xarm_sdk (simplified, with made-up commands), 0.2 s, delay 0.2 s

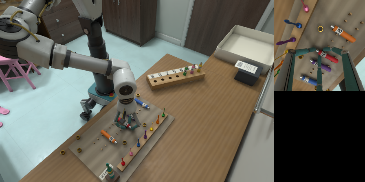R 496 -444 24, 0 0 -100, -98 21 0, 31, tips 0 -22 200, 19 11 200, -19 11 199. Base. Camera 724 -790 724, -31 60 -74, 89 45 -1
arm.set_servo_cartesian([495.7, -443.8, 23.5, -180.0, 0.0, -102.0])
arm.set_gripper_position(151)
arm.move_thumb(0.0, -22.0, 199.7)
arm.move_index(18.8, 11.1, 199.9)
arm.move_middle(-18.8, 11.4, 199.5)
base.move(0.0, 0.0, 0.0)

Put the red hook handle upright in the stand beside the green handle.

arm.set_servo_cartesian([496.4, -443.7, 21.7, -180.1, 0.0, -102.0])
arm.set_gripper_position(116)
arm.move_thumb(0.0, -18.1, 199.7)
arm.move_index(12.8, 8.1, 199.9)
arm.move_middle(-13.8, 8.4, 200.5)
base.move(-0.1, 0.0, 0.0)
